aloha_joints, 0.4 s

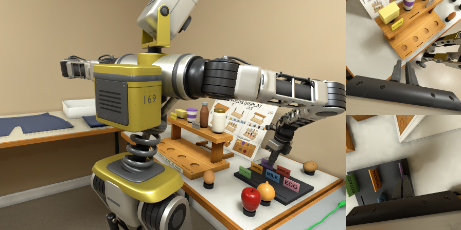R joints 79 48 -108 77 -79 52 -47, 508 -270 45, 9 24 -97, 94 -33 0, 1. L joints 92 95 -88 108 -65 79 -58, 363 382 264, 16 -44 -88, -94 -35 0, 12. Torso joints 451. Base. Camera -452 -463 462, 77 60 -24, 62 -78 3
[1.611, 1.655, -1.527, 1.891, -1.143, 1.379, -1.005, 0.11, 1.384, 0.840, -1.893, 1.339, -1.379, 0.902, -0.824, 0.01, 0.451, 0.000, 0.000, 0.000]

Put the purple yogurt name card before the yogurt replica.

[1.611, 1.656, -1.527, 1.891, -1.143, 1.379, -1.005, 0.11, 1.527, 0.901, -1.862, 1.489, -1.393, 1.037, -0.716, 0.00, 0.451, 0.000, 0.000, 0.000]
